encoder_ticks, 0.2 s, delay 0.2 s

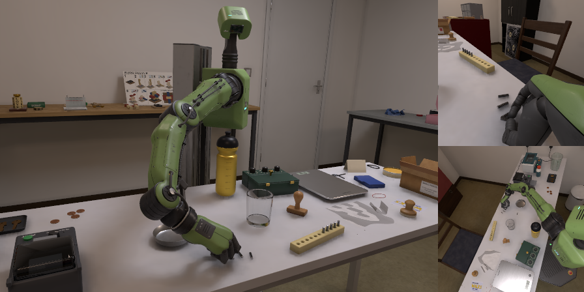R joints -48 79 36 72 105, 227 -652 749, 11 50 -86, 99 -16 3, 0, tips 18 37 107, 19 53 108, 7 44 68, -10 41 60. Torso joints 566. Base. Camera 403 -1352 1196, -27 93 -24, 96 28 4
1503,2946,2455,2871,3243,0,18,37,107,19,53,108,7,44,68,-10,41,60,566,0,0,2048

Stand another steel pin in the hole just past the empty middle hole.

1558,2965,2500,2891,3050,0,18,39,106,19,51,107,7,44,68,-10,41,60,566,0,0,2048
